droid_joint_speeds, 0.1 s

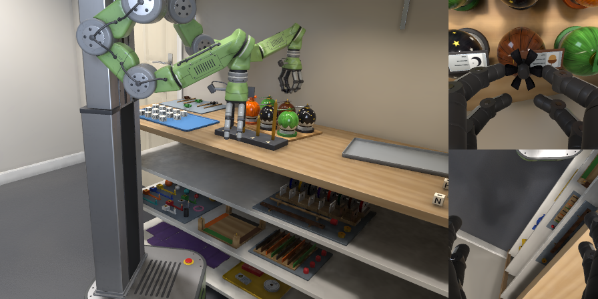R joints -6 -55 87 86 105 165 21, 350 -168 160, 0 0 -100, 0 100 0, 126, tips 18 -74 147, 18 74 147, -18 74 147, -18 -74 147. L joints 33 33 35 45 118 150 38, 548 498 184, -1 0 -100, -68 73 1, 36, tips 18 26 146, 18 -26 147, -18 -20 145, -18 21 145. Torso joints 752. Base. Camera 435 -1280 478, -10 94 -33, 99 12 4

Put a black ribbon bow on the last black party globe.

[0.00, 0.00, 0.00, 0.00, 0.00, 0.00, 0.00, 0.00, 0.000, 0.000, 0.000, 0.000, 0.000, 0.000, 0.000, 0.000, 0.000, 0.000, 0.000, 0.000, -0.20, 0.30, -0.38, 0.00, 0.16, -0.20, 0.45, 0.84, 0.000, 0.000, 0.000, 0.000, 0.000, 0.000, 0.000, 0.000, 0.000, 0.000, 0.000, 0.000, 0.000, 0.000, 0.000, 0.00]
